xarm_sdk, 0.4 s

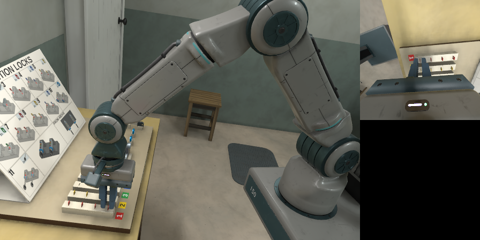R 583 -25 887, 0 0 -100, 98 -22 0, 9. Base. Camera 572 464 1390, -23 -85 -47, -97 19 14
arm.set_servo_cartesian([583.1, -25.4, 887.0, 179.8, 0.2, 77.5])
arm.set_gripper_position(70)
base.move(0.0, 0.0, 0.0)

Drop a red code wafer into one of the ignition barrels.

arm.set_servo_cartesian([583.1, -24.9, 879.8, 179.8, 0.2, 77.5])
arm.set_gripper_position(73)
